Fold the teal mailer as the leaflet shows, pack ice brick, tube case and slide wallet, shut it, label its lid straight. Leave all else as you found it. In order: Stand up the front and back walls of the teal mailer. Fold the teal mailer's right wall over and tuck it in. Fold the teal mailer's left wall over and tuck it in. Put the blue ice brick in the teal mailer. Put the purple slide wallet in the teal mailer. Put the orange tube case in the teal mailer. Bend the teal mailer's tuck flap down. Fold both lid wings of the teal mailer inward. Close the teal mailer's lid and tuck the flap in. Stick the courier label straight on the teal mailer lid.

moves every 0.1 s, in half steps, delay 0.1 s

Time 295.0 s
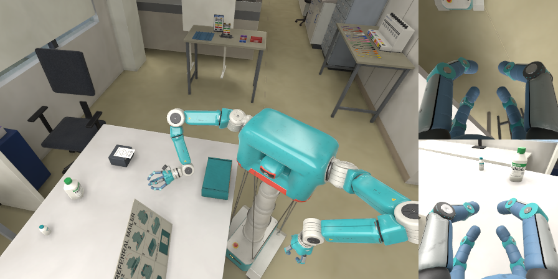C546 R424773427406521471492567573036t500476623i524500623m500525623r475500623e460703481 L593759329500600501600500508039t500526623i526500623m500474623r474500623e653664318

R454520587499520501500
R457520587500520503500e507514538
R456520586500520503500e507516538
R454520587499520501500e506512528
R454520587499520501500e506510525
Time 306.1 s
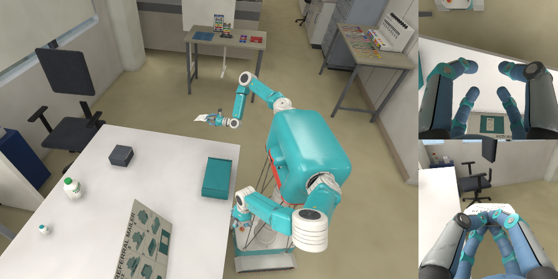C546 R502766554414518547545569557000t500495623i506500624m500507622r493500622e569700573 L538758363500600500574500433039t500526623i526500623m500474623r474500623e569664314

B483475428
R497498497m500489494 B486473440
L499498501500498500500 B489473454
R496498499 B492472470
L503498497
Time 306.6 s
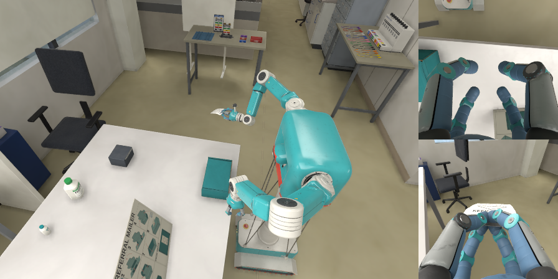C546 R532766573424518562555569547000t500495623i506500624m500507622r493500622e598700578 L532758379500600500561500421039t500526623i526500623m500474623r474500623e556664322

R499496499
hold
L504496499
R501498499
hold
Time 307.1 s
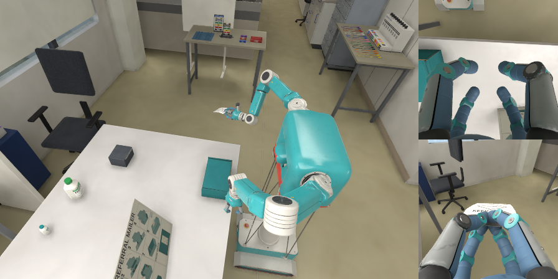C546 R536766574426518564556569546000t500495623i506500624m500507622r493500622e602700578 L531758380500600500559500419039t500526623i526500623m500474623r474500623e554664324

hold
hold
hold
R501498482500498500500 L499498513500508500500 B500500500
R499500459500494500500 L493502527500516500500
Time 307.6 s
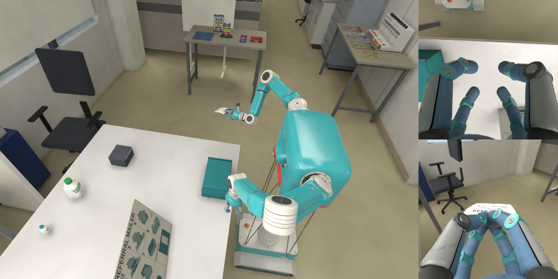C546 R537766574426518565557569546000t500495623i506500624m500507622r493500622e602700578 L531758380500600500559500419039t500526623i526500623m500474623r474500623e553664324

R495504435499492499500 L486504545500526500500
R495504415499488499500 L483504556500532500500
R498502404500486497500 L483504562500536503500
R496504400500486497500m499489494r511500494e441532469 L480506565500538503500
R492504398499486499500e437534462 L478506566500540500500e467510563
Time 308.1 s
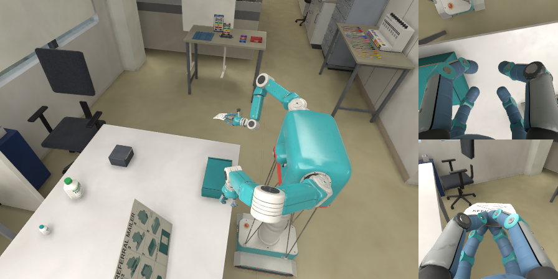C546 R535767559422519559554568549000t500495623i506500624m500507622r493500622e594706574 L528760391501600500541500409039t500526623i526500623m500474623r474500623e545665335

R492504398499486499500e438536457 L478506566500540500500e469510562
R493504400499486499500 L481504566501538501500e471514559
R498504398499486499500 L483506565501538501500
R498504398500486497500 L480506565499538501500
R498504398500486497500e472566455 L478506566499538501500
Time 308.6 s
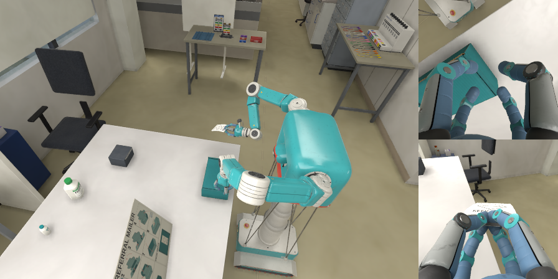C546 R533769529414522547548568556000t500495623i506500624m500507622r493500622e578715562 L522762411500600500502500400039t500526623i526500623m500474623r474500623e537669351

R498504398499486499500e500594466 L480506568501540501500
R499504400499486499500t500516489i480500487m499488493r512500493e511602466 L481506566501540501500
R498504398500486500500m499488493e504592453 L481504566501538501500
R495504398500486500500i481500488m499489494r511500494e495574441 L480506565500538500500
R495504398499486499500m499489494e488558433 L478506566499538501500
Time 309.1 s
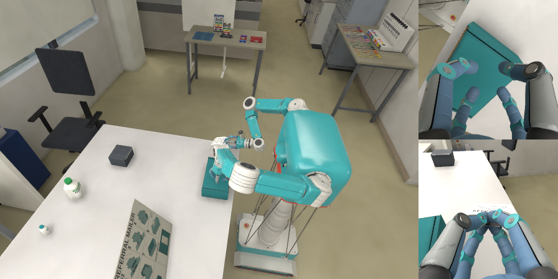C546 R532771501410524536542568561000t500495623i506500624m500507622r493500622e575738551 L516765429500600500466500406039t500526623i526500623m500474623r474500623e532676367

R498504398499484499500m499489494e490552431 L481506566500538503500
R498504398500484497500m499489494e503562432 L481504566501540501500
R498504398500486497500m499489494e519570431 L481504566501540501500
R496504400499486499500e527568431 L480506565500538503500
R496502408499486499500e531560432 L480504562500536503500
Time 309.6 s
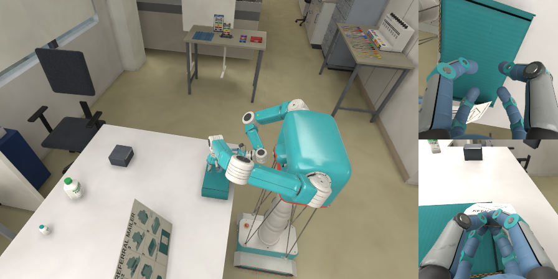C546 R530773473407526524536567565000t500495623i506500624m500507622r493500622e575755532 L511767447500600500435500424039t500526623i526500623m500474623r474500623e531685383

R497502429500488500500i480500487m499488493r513501493e527546448 L487504549500528500500
R500500449500492500500i481500488m499489494r511501494e513524462 L491502534500520500500
R500498472m499489494 L496498518501512501500
Rm499489494
hold
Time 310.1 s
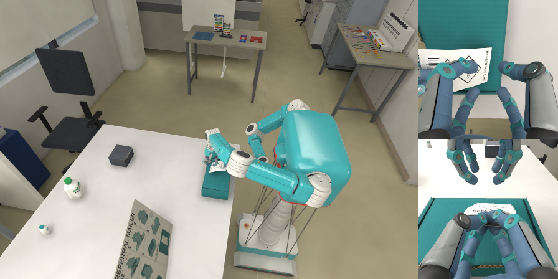C546 R529774456405527517531567568000t500495623i506500624m500507622r493500622e579764519 L507768459499600500419500442039t500526623i526500623m500474623r474500623e534692394

hold
hold
Rm499489494r512501494
Rm499489494r512501494
Rm499489494r512501494
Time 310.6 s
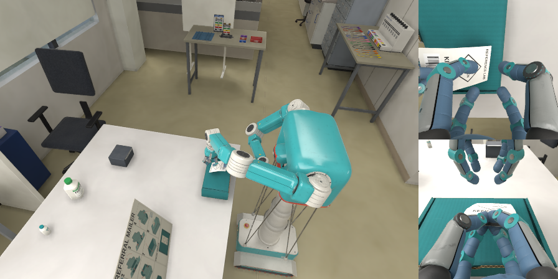C546 R529774456405527516531567568000t500495623i506500624m500507622r493500622e579764519 L507768459499600501419500442039t500526623i526500623m500474623r474500623e534692394

Rm499489494r512501493
Rm499489494r512501493
Rm499489494r512501493
R503500500m499489494r512501493 L501500499
R500506500500496500500m499489494r512501493 L506508497
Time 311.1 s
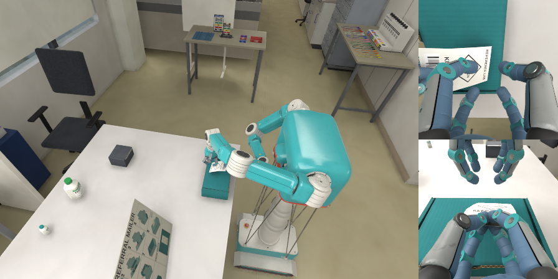C546 R529774456405527516531567568000t500495623i506500624m500507622r493500623e579764519 L507768459499600501419499442039t500526623i526500623m500474623r474500623e534692394

R500512500500492500500m499489494r512501493 L508518497
R500520500500488500500m499489494r512501493 L511530497499500499500
R499524501500486500500m499489494r512501493 L516538499
R499522501500486500500m499489494r512501493 L514540497
R500518500500490500500m499489494r512501493 L511540497
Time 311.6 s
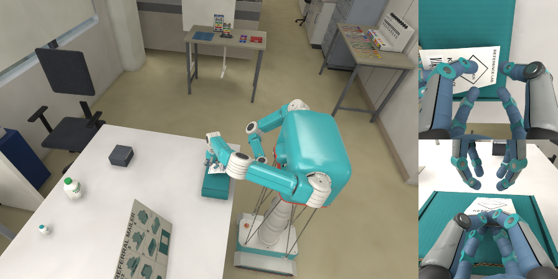C546 R529778456404527509525567570000t500495623i506500624m500507622r493500623e580764523 L509775458500600500419500442039t500526623i526500623m500474623r474500623e533695394

R501508499500494500500m499489494r512501493 L507536499e501520504
R500500500m498489494r512501493 L504534499e501520507
Rm498489494r512501493 L503526500e501518510
Rm498489494r512501493 L500520500e503512506
Rm498489494r512502493 L501514499
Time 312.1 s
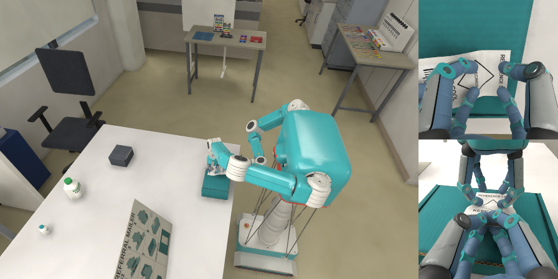C546 R528781456404527504521567571000t500495623i506500624m500507622r493500623e581763526 L510785458500600500419500442038t500526623i526500623m500474623r474500623e533701395

Rt500517488i479500486m498487492r514502491 L504514499500500497500
Rt500519487i477500484m498484491r516502490 Lm500497501
Rt499520485i475500481m498483488r517502488 Li504500501
Rm498483488r517502488 Li505500502m500495502
Rm498483489r517502489
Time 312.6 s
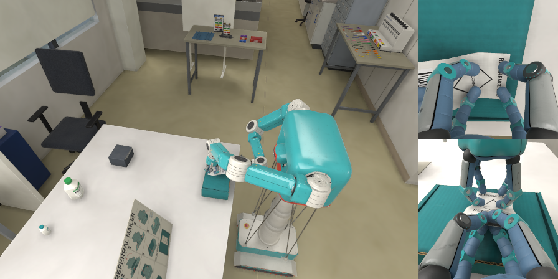C546 R528781456404527504522567571000t500495623i506500624m500507623r493500622e581763526 L510786458501600500419501441036t500526623i523500622m500476622r474500623e534702396

Rt500516489i481500487m499487492r513501492 Li506500502m500494502
Rt500505497i493500496m500495498r505501498 Li507500503
Rt500499500i501500500m500501500r499500500 Lm500493503
Rt500498500i502500500m500502500r498500500 Li508500503m500492503
Rt500497500i503500500m500503500r496500500 Li509500503
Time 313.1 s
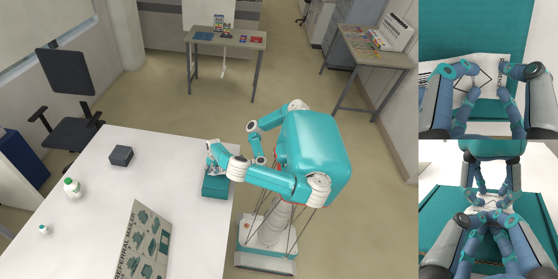C546 R528781456404527504522567571001t500494623i507500624m500508623r493500622e581763526 L510786458501600500419501441037t500526623i523500622m500476622r474500623e534702396

Rt500497499i503500499m500504500r495500500 Li509500503m500491503
Rt500492499i507500499m500508500r491500500 Li510500503
Rt500492499m500509500r494500500 Li510500503m500490503
Rt500493499m500508500r496500501 Li510500503
Rt500498500m500506500
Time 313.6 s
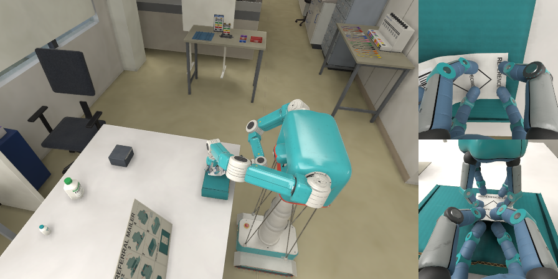C546 R528781456404527504521567571019t500485623i513500623m500517623r486500622e581763526 L510786458501600500419501441039t500526623i527500623m500474623r474500623e534702396

Rt500501501m500504501 Lm500492502
Rm500498501 Lr498500500
Rm500495500 Li505500501m500495501
R503498500t500501500 L503504500m500496500
R507498499500502500500 Lt500501501i504500501m500497501
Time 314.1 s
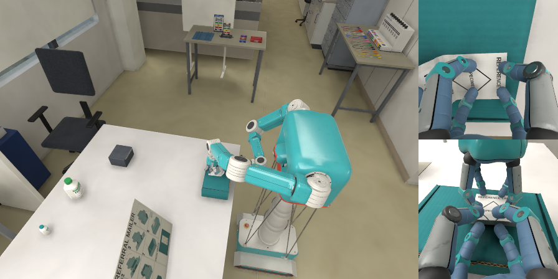C546 R528781456404527504521567571023t500484623i516500623m500519623r484500623e581763526 L510786458501600500419501441042t500526623i529500624m500470624r474500623e534702396

R518500496500508500500 Lm500498501
R530500493500512500500 Li503500501m500500501r499500501
R537500495500512500500 L504502499
R540502495e530528482 Li501500500m500501499r501500500
R537506495500494497500e537526506 Lm500502499
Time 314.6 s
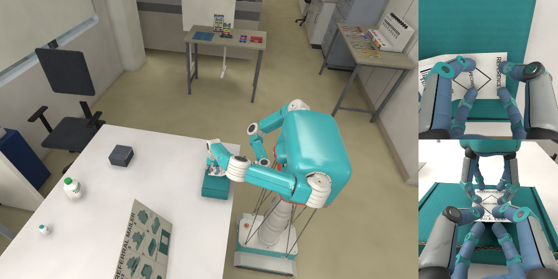C546 R534781455404527511526567570019t500484623i516500623m500516623r484500623e583766521 L510786458500600500419500441043t500526623i530500624m500470625r473500623e534702396

R534508497499480496500e527510533 L501502499t500501500i499500500
R528508500499470496500 L501502499500500500500m500503499
R525510500500466494500 Li498500499
R520524500501464496500 L501500499i497500499
R514536497500466497500 L504500499
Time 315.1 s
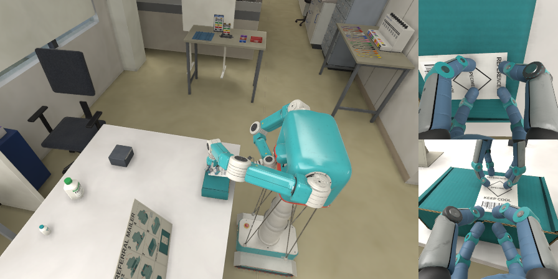C546 R542784454405530496518567573019t500484623i516500623m500516623r484500623e588768530 L510786458500600500419500442041t500526623i530500624m500472623r473500623e534702396

R506544497500472497500 L514500497
R499544499500480500500 L525500494
R493532499500490500500 L533500493i499500500
R493516499500496500500 L535500493
R496504499 L537500492
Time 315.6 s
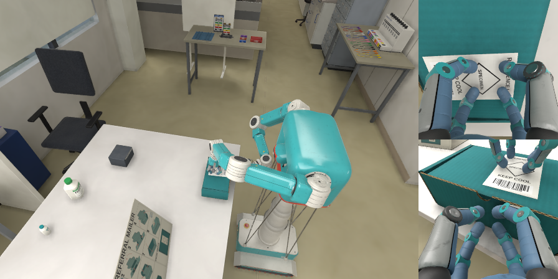C546 R543795453409532472500566575019t500484623i516500623m500516623r484500623e588763538 L514787457500600500419500442040t500527623i527500623m500473623r474500623e533700394

L537500492
R500498500 L538500493
L537500495e500488500
L531500494e501486501
L524498496
